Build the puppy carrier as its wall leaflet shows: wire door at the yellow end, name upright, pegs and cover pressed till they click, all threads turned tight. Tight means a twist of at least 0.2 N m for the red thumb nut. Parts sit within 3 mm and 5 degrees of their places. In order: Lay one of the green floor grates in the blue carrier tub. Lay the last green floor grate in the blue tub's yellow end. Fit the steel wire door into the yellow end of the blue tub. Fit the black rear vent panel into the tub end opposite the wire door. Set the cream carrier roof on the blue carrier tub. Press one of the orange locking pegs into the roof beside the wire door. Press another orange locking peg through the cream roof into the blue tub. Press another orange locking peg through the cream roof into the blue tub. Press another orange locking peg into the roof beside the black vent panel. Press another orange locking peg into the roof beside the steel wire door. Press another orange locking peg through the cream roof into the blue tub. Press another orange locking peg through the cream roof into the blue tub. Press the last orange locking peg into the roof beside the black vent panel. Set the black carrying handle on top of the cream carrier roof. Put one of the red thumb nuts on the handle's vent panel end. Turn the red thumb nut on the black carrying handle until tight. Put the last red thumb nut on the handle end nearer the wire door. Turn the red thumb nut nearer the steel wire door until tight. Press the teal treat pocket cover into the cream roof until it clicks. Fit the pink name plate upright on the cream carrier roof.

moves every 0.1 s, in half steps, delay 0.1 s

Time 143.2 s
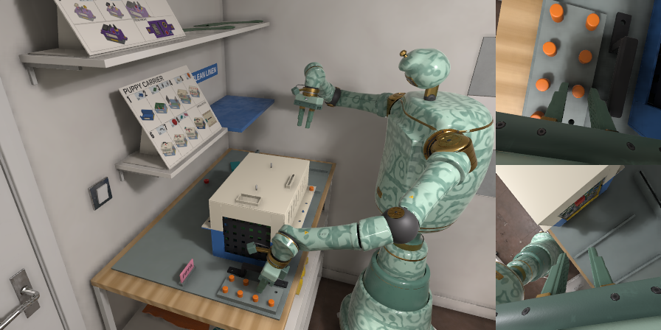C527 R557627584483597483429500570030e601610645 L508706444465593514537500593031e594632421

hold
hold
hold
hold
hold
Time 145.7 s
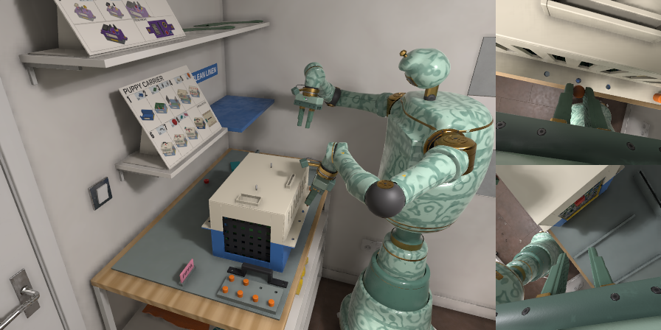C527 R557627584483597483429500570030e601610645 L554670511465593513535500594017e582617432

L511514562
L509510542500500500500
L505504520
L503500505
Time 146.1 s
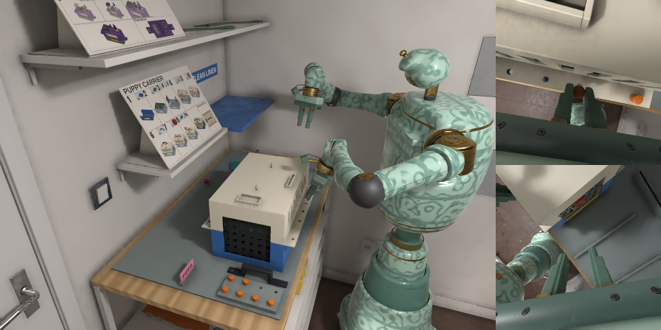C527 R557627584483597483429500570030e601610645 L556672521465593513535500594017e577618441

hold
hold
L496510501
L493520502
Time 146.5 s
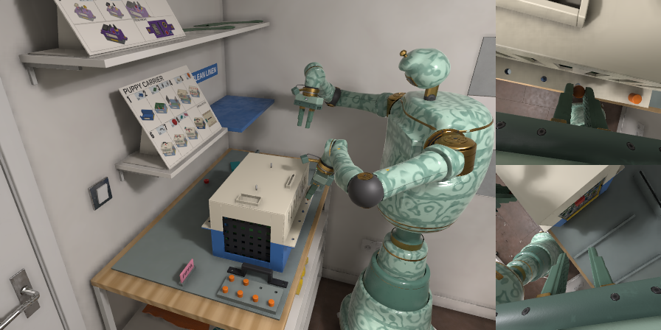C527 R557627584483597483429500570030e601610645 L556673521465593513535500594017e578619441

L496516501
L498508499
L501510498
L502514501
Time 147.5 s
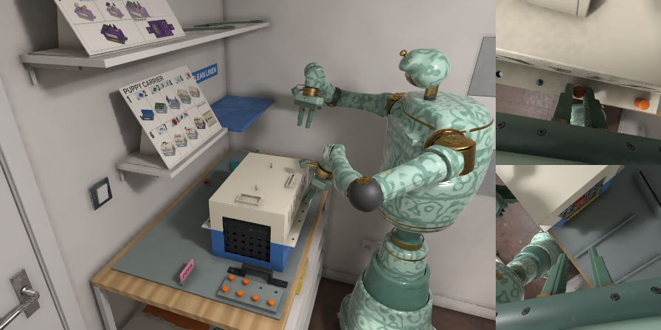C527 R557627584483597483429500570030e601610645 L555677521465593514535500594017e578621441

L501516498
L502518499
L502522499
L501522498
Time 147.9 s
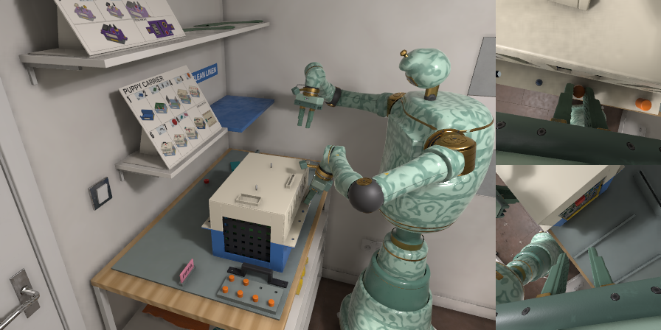C527 R557627584483597483429500570030e601610645 L555678521464592514535500594017e578623441

L502520499
hold
L502518499
L502512499
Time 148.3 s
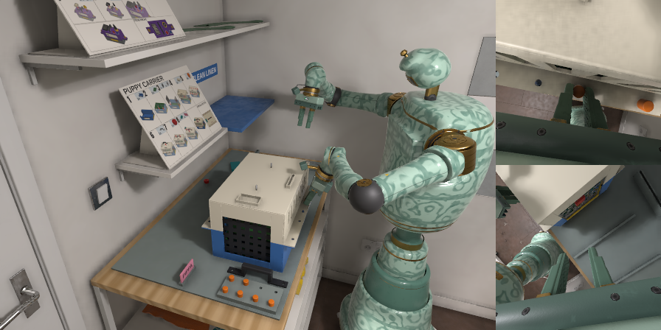C527 R557627584483597483429500570030e601610645 L555679521463592514535500594017e578623441

L502506499
hold
L502504499
hold
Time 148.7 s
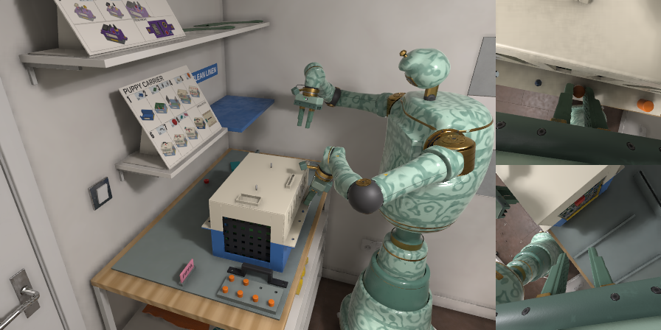C527 R557627584483597483429500570030e601610645 L555679521464592514535500594017e578623442

hold
L502502499
L502500499499500498514
hold
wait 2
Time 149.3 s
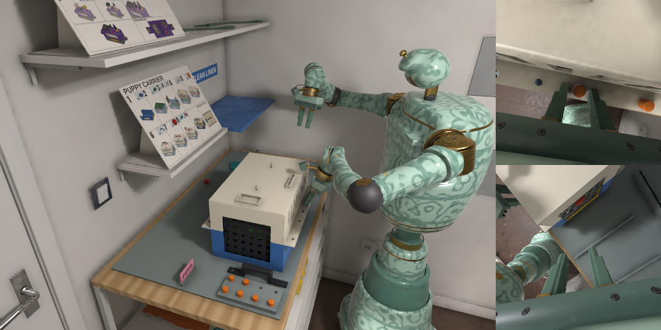C527 R557627584483597483429500570030e601610645 L555679521465593513535500594031e578623442

L502496501
L507476498
L514456489
L508458459501500498500
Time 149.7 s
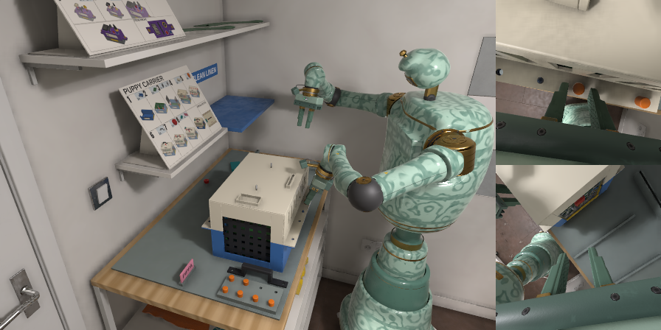C527 R557627584483597483429500570030e601610645 L556674520465593513535500594031e578619440

L495472424
L478486396499500498500
L465498377
L460502374
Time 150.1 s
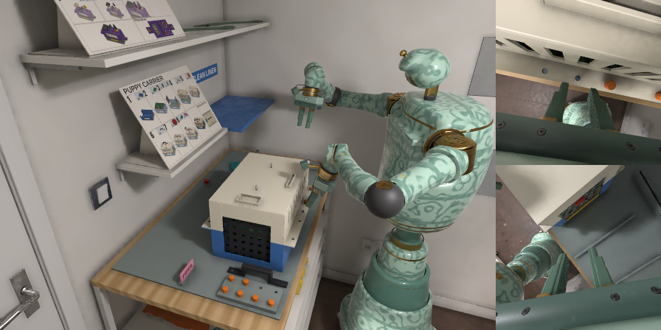C527 R557627584483597483429500570030e601610645 L552671500467593513535499594031e589617422

L456502373
L455502374
L455502374499502502500
L455506376
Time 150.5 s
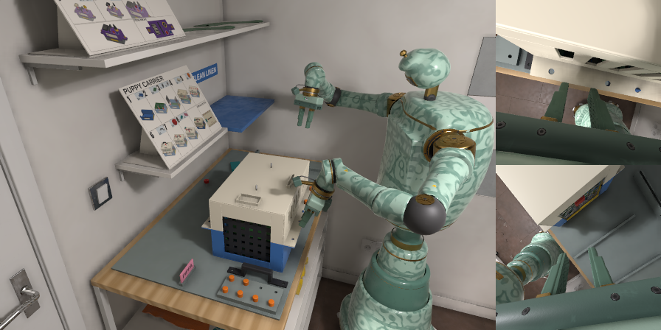C527 R557627584483597483429500570030e601610645 L542671472466593514536499593031e604616407

L452510378
L453526384500500500500
L448544391
L446564405
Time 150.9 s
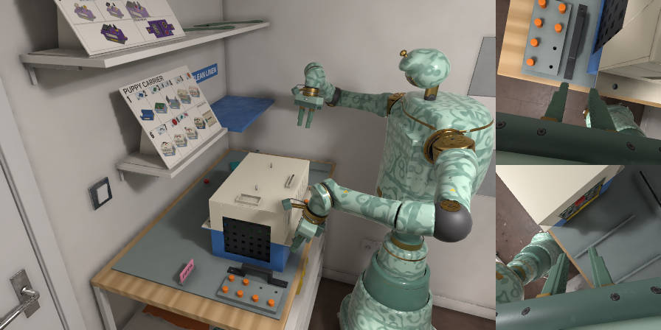C527 R557627584483597483429500570030e601610645 L531677447466593515536499593031e612616403

L445580417
L445582430498500499500
L452572442496500499500
L466554461
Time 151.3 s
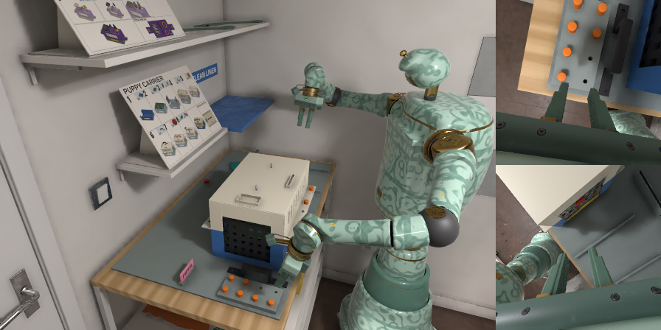C527 R557627584483597483429500570030e601610645 L519693430467593514536499593031e606623408

L478536477
L490516491
L498504499
hold
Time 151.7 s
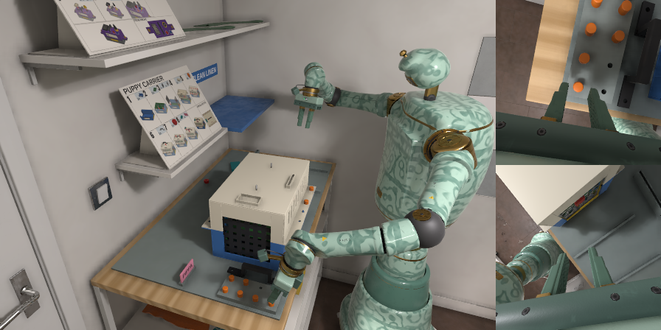C527 R557627584483597483429500570030e601610645 L515698427466593513536500593031e603626410

hold
hold
hold
L499516502e494502505
L498532501499502502500e489508509
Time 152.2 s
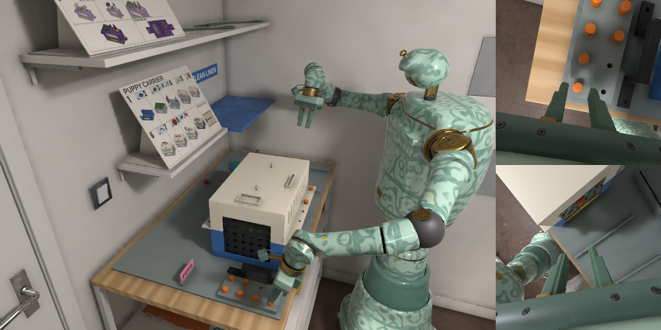C527 R557627584483597483429500570030e601610645 L515698427466593513536500593031e603626411

L498534501
L499526502
L500516500502500501500
L499508502
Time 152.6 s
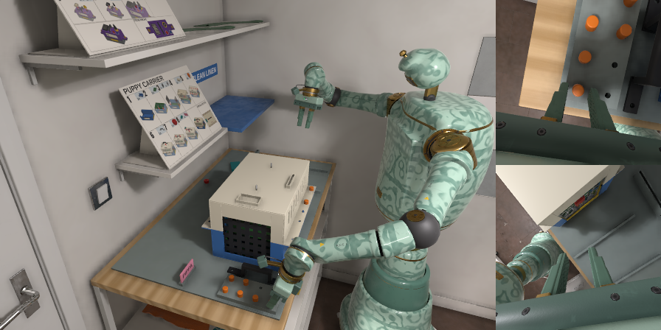C527 R557627584483597483429500570030e601610645 L515705428466593513537500593031e601629413

hold
hold
L502498499499500502469
hold
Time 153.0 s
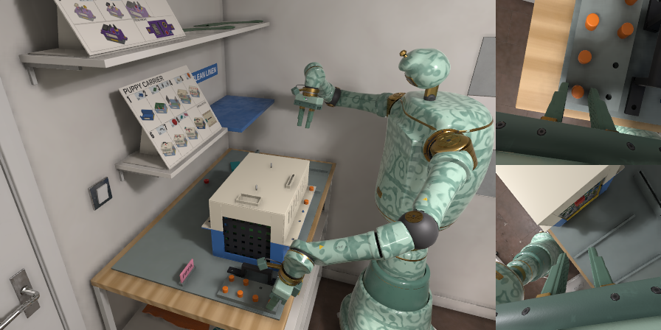C527 R557627584483597483429500570030e601610645 L515706428465593514537500593031e601629413

L501500498500500500500
hold
hold
hold
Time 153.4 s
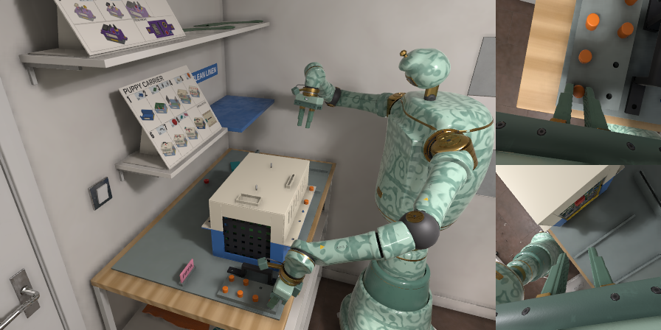C527 R557627584483597483429500570030e601610645 L515706428465593514537500593017e601629413

L500480500
L503458503
L511442512
L524434526
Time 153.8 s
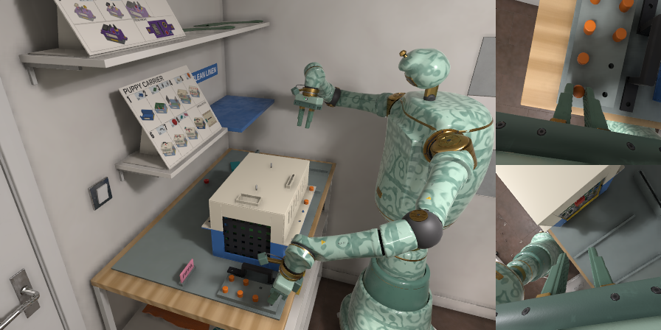C527 R557627584483597483429500570030e601610645 L516699429465593514537500593017e603625410

L538426547499500502500
L552420563
L556418571502500501500
L555418576502500501500
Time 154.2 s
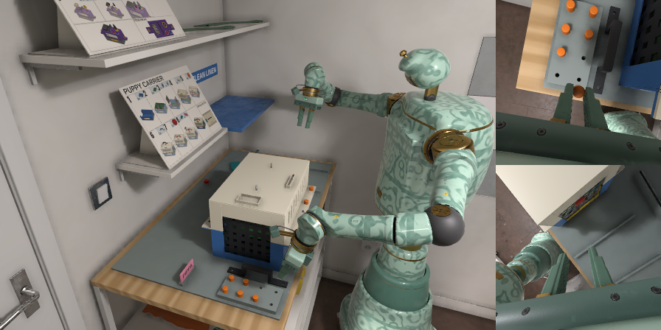C527 R557627584483597483429500570030e601610645 L526682441464592513536501593017e611618403

L548426585
L545436594501500498500
L545458603
L544478613501498498500e457492525
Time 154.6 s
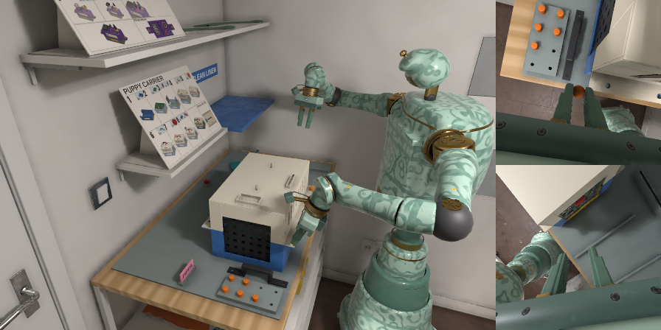C527 R557627584483597483429500570030e601610645 L537668460464592513536501593017e610615404

L538498613
L533510610501500498500
L524518597
L516518580
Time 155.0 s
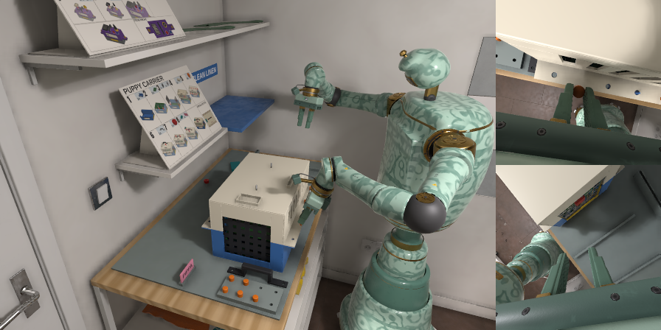C527 R557627584483597483429500570030e601610645 L544670483465593512535501594017e598616413

L510516559
L507510540
L505504520
hold
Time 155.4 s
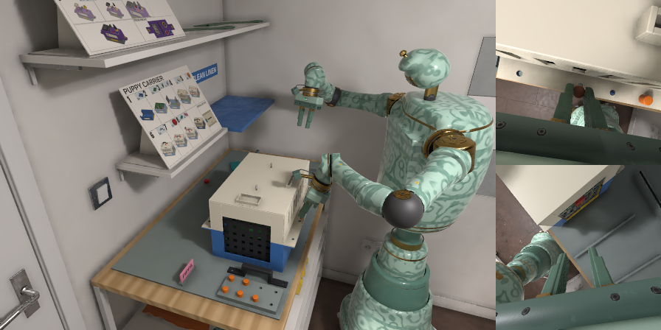C527 R557627584483597483429500570030e601610645 L546672493465593513535501594017e592618418

L502500501
hold
L499500502
L495506503
L492514506
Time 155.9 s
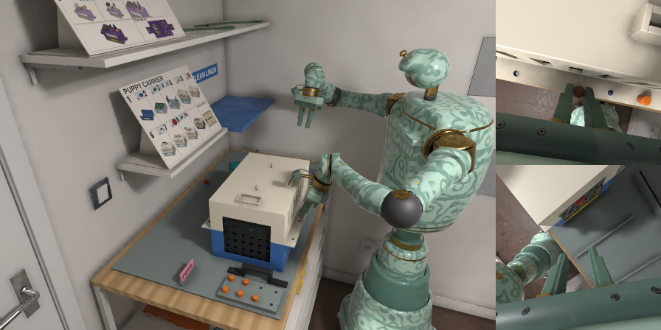C527 R557627584483597483429500570030e601610645 L545673493465593513535500594017e592618419

L494512505
L499508502
L502510501
L502512501
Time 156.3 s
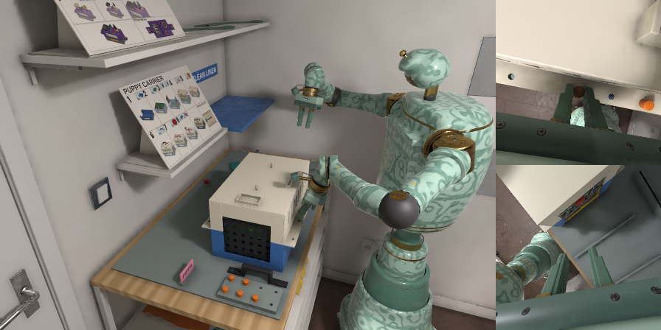C527 R557627584483597483429500570030e601610645 L545676494465593513535500594017e591620420

L500508500
hold
L502504501
hold
L502506501
L502512501
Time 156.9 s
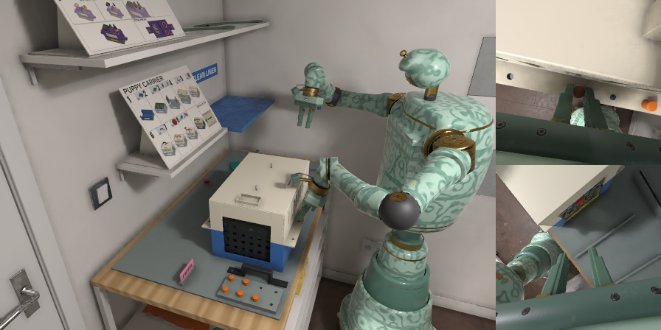C527 R557627584483597483429500570030e601610645 L544676494465593513535501594017e591620420

L502518501
L502522501
L502522501
L502526501
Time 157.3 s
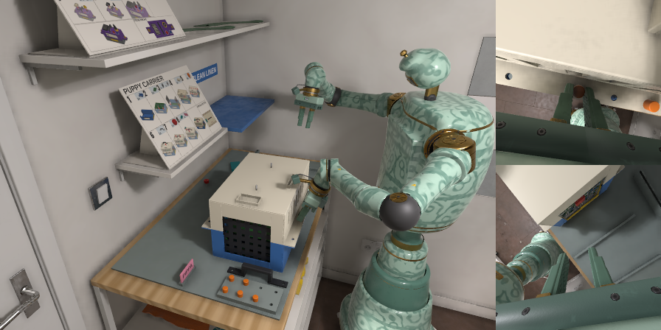C527 R557627584483597483429500570030e601610645 L544678494463592513535501594017e592621420

L501528502
hold
hold
L504510501
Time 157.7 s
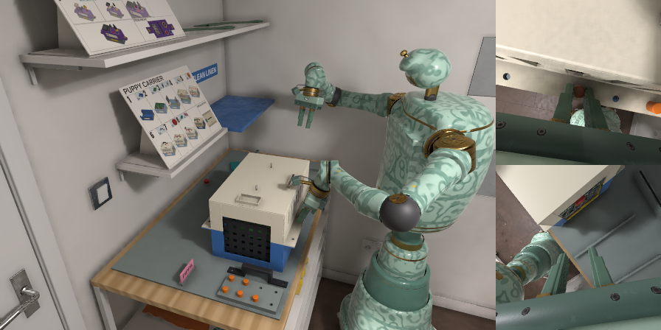C527 R557627584483597483429500570030e601610645 L544679494463592513535501594017e592622420

L504504501
hold
hold
hold
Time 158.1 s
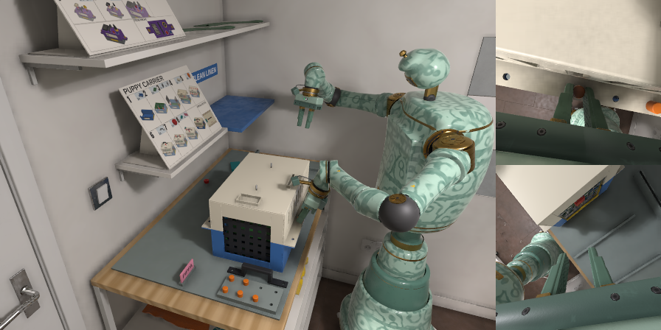C527 R557627584483597483429500570030e601610645 L544679494464592513535501594017e591621420

hold
L503502503
L503500503501500498514
hold
L502498501
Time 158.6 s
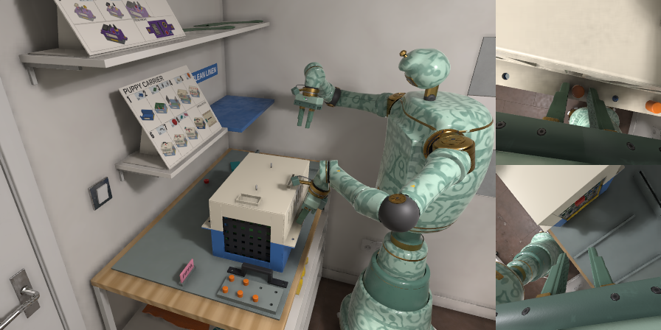C527 R557627584483597483429500570030e601610645 L545679494465593513535500594031e591621420

hold
L501496498
L507480498
L513462491
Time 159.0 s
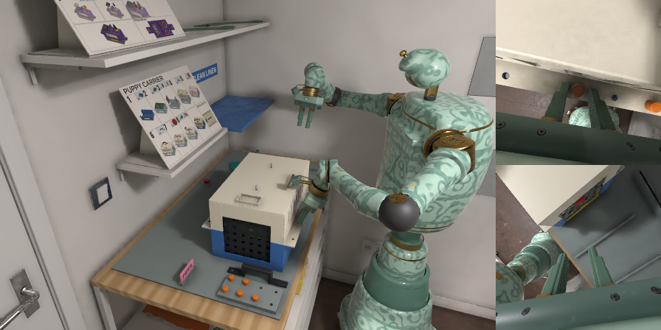C527 R557627584483597483429500570030e601610645 L545677494465593513535500594031e592620419

L510458467
L501468440501500498500
L486484413502500499500
L471498392502500499500
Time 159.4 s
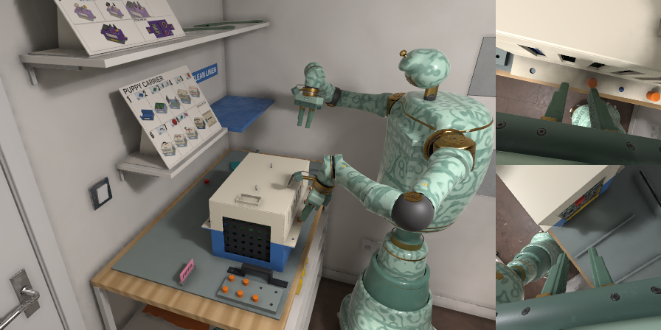C527 R557627584483597483429500570030e601610645 L545670482465593514535499594031e599616411

L463506383502502501500
L460508386504502501500
L455516389503502503500
L450526394501504502500
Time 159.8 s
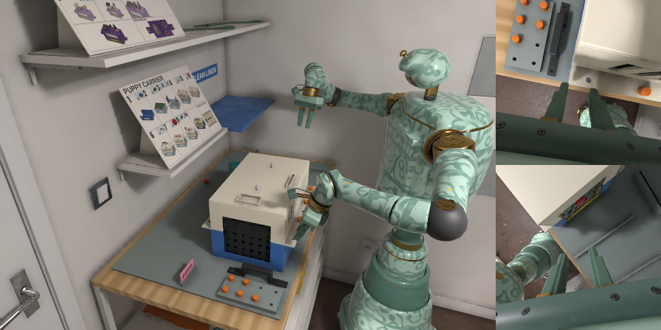C527 R557627584483597483429500570030e601610645 L535672457465592517537497593031e611616403

L444544407
L435558423
L424568440498500499500
L419568456496498499500e438530547
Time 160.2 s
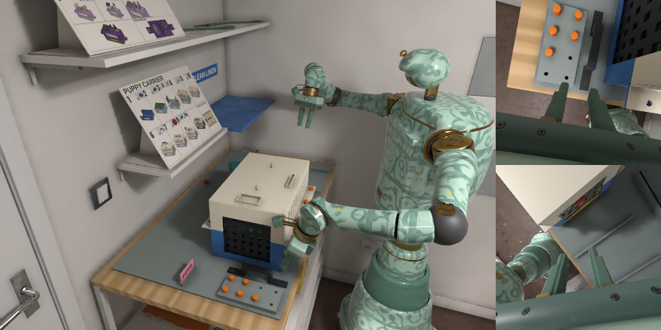C527 R557627584483597483429500570030e601610645 L521684440465592518538496593031e607620406

L422566467494498498500
L433554474494498498500
L453542484496498499500
L467526490496498501500
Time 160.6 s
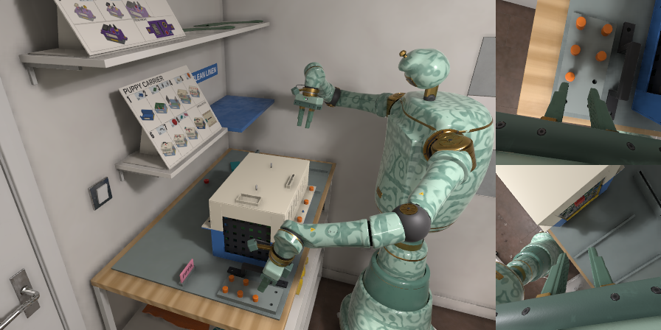C527 R557627584483597483429500570030e601610645 L506696433467593515536498593031e595627418

L484512497
hold
hold
hold
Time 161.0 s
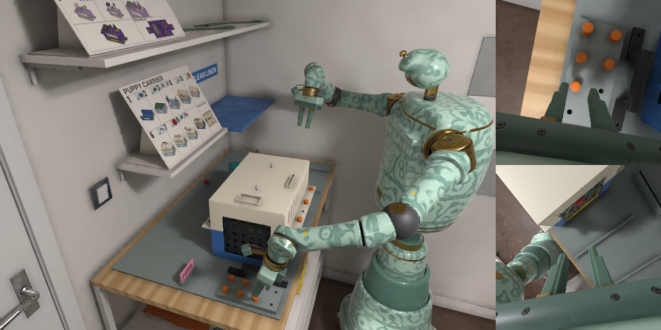C527 R557627584483597483429500570030e601610645 L504698433466593513536500593031e593628420

L499500502
L498510499
L496526499
L496534499
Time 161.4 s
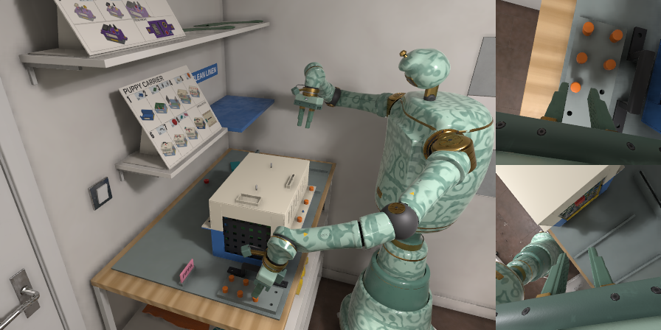C527 R557627584483597483429500570030e601610645 L504700432466593513536500593031e592629422

L498530499
L501522498499500502500
L500512500
L498504499
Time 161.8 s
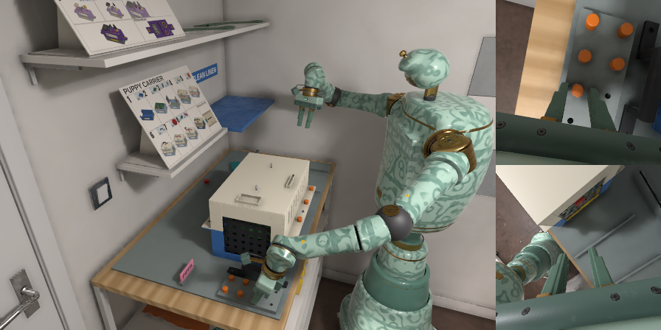C527 R557627584483597483429500570030e601610645 L503706432465593513536500593031e591632424

hold
hold
L502500501500500500469
hold
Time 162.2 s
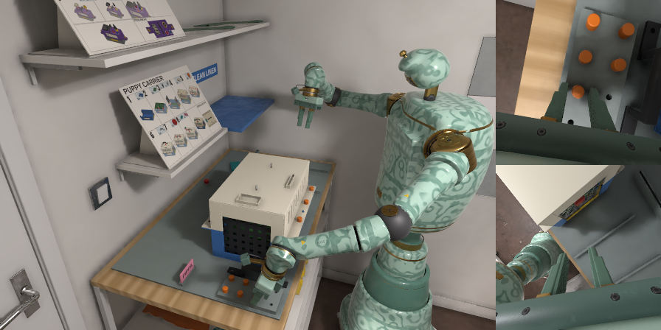C527 R557627584483597483429500570030e601610645 L503706432465593513536500593029e591632425

hold
L500498500
hold
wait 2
L502476501
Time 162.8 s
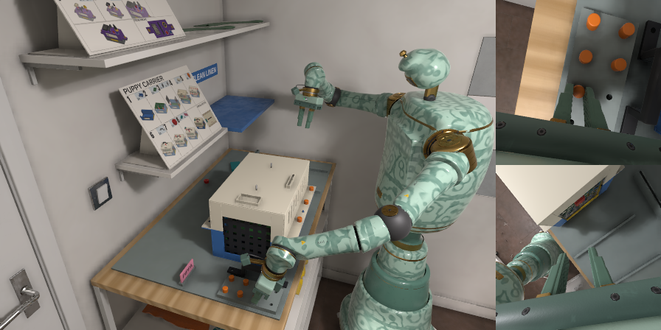C527 R557627584483597483429500570030e601610645 L503706432465593513536500593017e591632425

L506454502502500501500
L521440506
L542434514501502502500
L567428526503502503500
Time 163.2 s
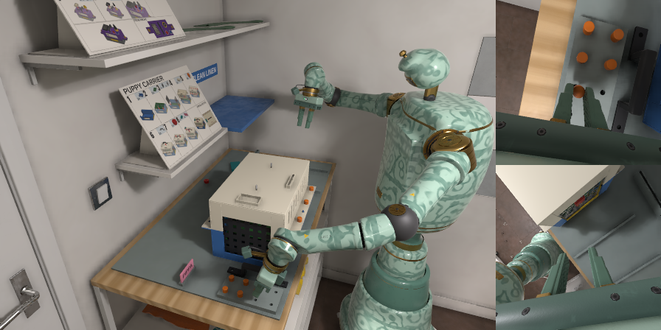C527 R557627584483597483429500570030e601610645 L506696433465593514536500593017e597626416

L589424538503502503500e573450430
L594424550
L588424561502502501500
L571434577501500498500
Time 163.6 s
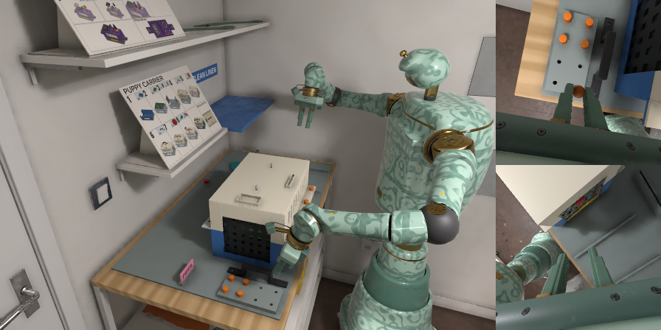C527 R557627584483597483429500570030e601610645 L524680442462591515537500593017e611617403

L553446590499498496500
L535472594499498496500
L523494586499498498500
L514506567501498498500
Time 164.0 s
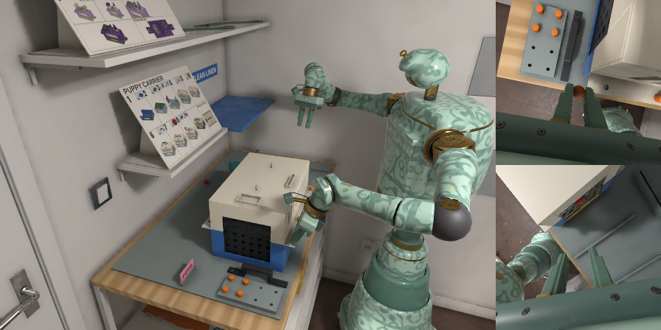C527 R557627584483597483429500570030e601610645 L535671460464592514536500593017e608615405

L510508545
L506506523501500498500
hold
L502498501
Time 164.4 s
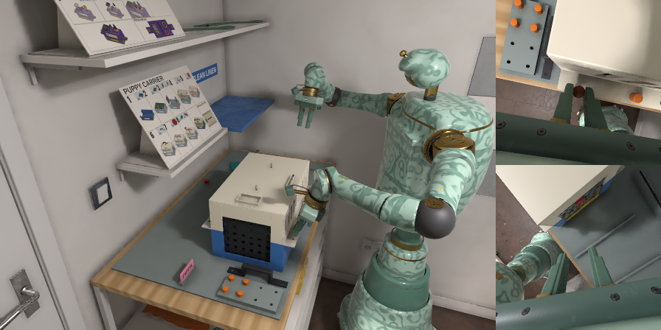C527 R557627584483597483429500570030e601610645 L537672469465593514535499594017e604616407

hold
L500500500
L495508503
L493514504
L495512503
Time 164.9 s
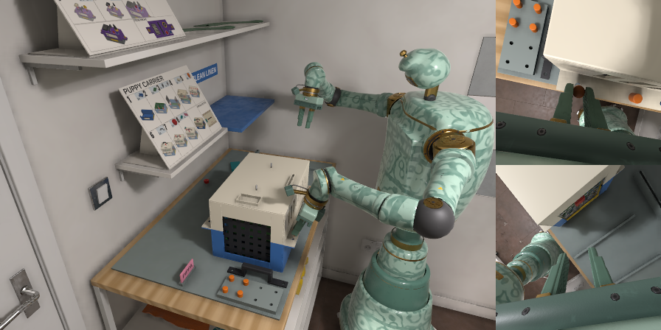C527 R557627584483597483429500570030e601610645 L536674469465593514535499594017e604617408

L499508502
L500510500
L500512500
L502508501
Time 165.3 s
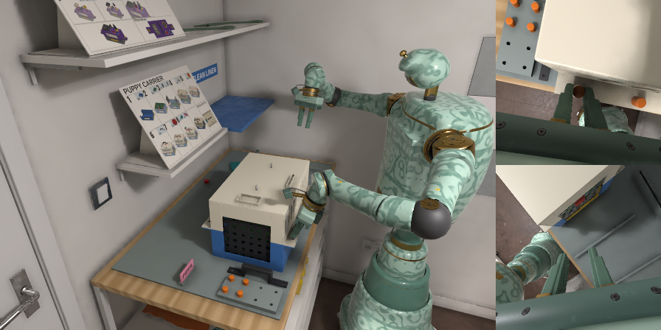C527 R557627584483597483429500570030e601610645 L535676469465593514535499594017e603618408

L504504501500500500500
hold
hold
L502510501
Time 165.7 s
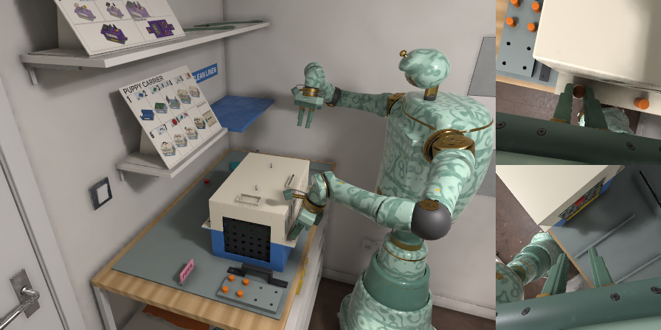C527 R557627584483597483429500570030e601610645 L535676469464592513535500594017e604618408

L502516501
L502520501
L502520501
L502524501
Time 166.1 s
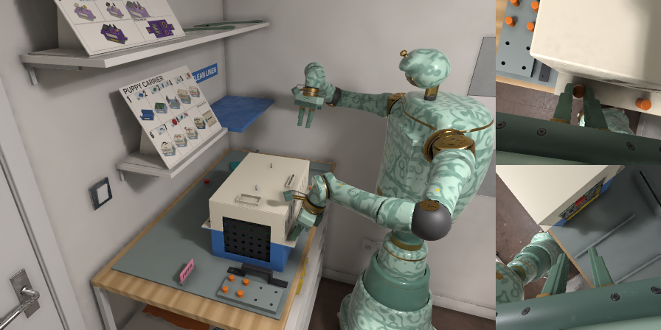C527 R557627584483597483429500570030e601610645 L535678469463592513535500594017e604619408

L502526501
hold
hold
L502514501
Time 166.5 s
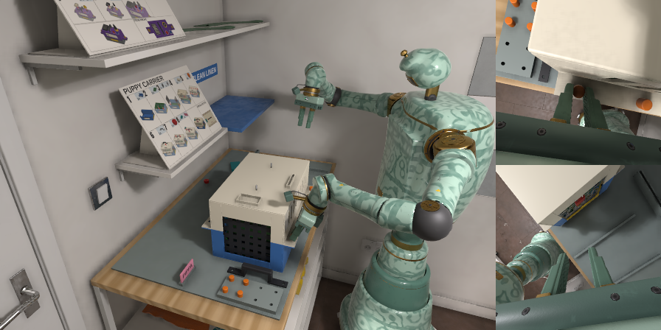C527 R557627584483597483429500570030e601610645 L535679469463592513535500594017e604619408

L504504501
L504502501
hold
hold
